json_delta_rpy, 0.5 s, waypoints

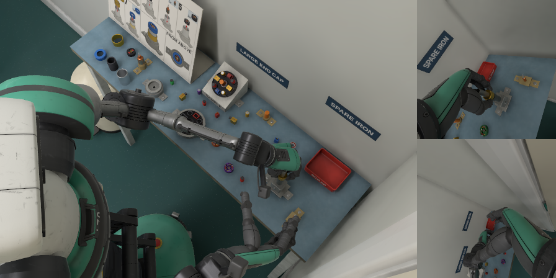R 436 -11 378, 34 92 -22, 80 -40 -44, 96, tips 15 -12 123, 21 106 124, 4 106 125, -13 107 122, -28 104 102. L 527 148 106, 1 0 -100, -100 -6 -1, 15, tips 12 -30 124, 25 -60 125, 4 -60 125, -10 -41 57, -21 -40 52. Base. Camera 320 -202 1166, 2 41 -91, 99 -11 -3

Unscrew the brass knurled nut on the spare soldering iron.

{"right": {"position": {"x": -0.2, "y": 0.3, "z": 0.1}}, "left": {"position": {"x": -0.7, "y": 0.0, "z": 0.6}, "rotation": {"roll": -0.2, "pitch": -0.1, "yaw": 20.7}, "grip": 0.00, "thumb": {"thumb_x": 9.5, "thumb_y": -32.4, "thumb_z": -13.4}, "index": {"index_x": -4.1, "index_y": 18.2, "index_z": -7.9}, "middle": {"middle_x": 1.0, "middle_y": 13.9, "middle_z": -7.3}, "ring": {"ring_x": -1.0, "ring_y": -1.0, "ring_z": -0.9}, "little": {"little_x": 0.0, "little_y": -1.0, "little_z": -0.8}}, "base": {"forward": 0.1, "left": 0.1, "turn_left": 0.0}}
